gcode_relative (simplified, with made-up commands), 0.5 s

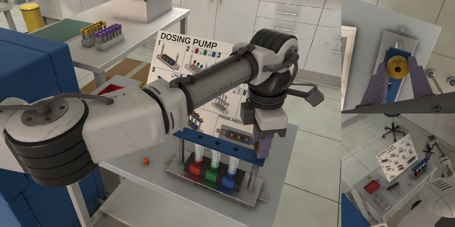R 633 -548 160, 4 -9 -100, -85 -53 1, 29. Base. Camera 167 -597 579, 68 41 -61, 50 -86 -1

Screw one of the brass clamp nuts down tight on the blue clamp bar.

G91 G1 X0.1 Y0.4 Z-1.9 A4.3 B2.8 C-0.1 S20.8
